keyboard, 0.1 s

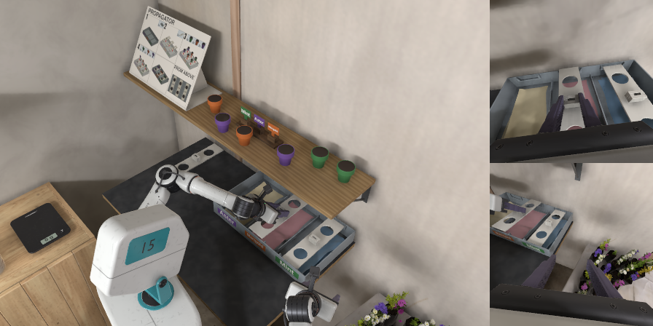R 224 1095 656, 38 71 60, 84 0 -53, 77. L 132 1173 1050, 55 65 52, 69 0 -73, 36. Base. Camera 2153, 0 66 75, 100 1 0

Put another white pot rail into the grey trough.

L> x36
